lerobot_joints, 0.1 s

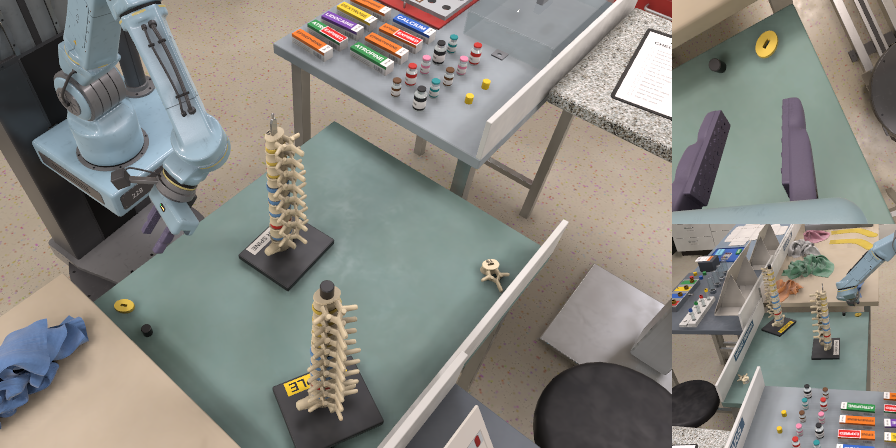R joints -2 24 -15 117 -60 66 -70, 441 -185 146, -23 -60 -76, -94 35 1, 40. Torso joints 385. Base. Camera 1070 -514 967, -35 51 -78, 81 59 2
{"j1.pos": -2.5, "j2.pos": 23.5, "j3.pos": -14.7, "j4.pos": 117.0, "j5.pos": -59.8, "j6.pos": 65.6, "j7.pos": -70.3, "grip.pos": 55, "t1.pos": 385.5, "forward.pos": 0.0, "left.pos": 0.0, "turn_left.pos": 0.0}

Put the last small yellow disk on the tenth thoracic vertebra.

{"j1.pos": 2.8, "j2.pos": 31.1, "j3.pos": -15.5, "j4.pos": 112.9, "j5.pos": -53.7, "j6.pos": 64.0, "j7.pos": -66.2, "grip.pos": 55, "t1.pos": 385.5, "forward.pos": -0.1, "left.pos": -0.1, "turn_left.pos": 0.0}
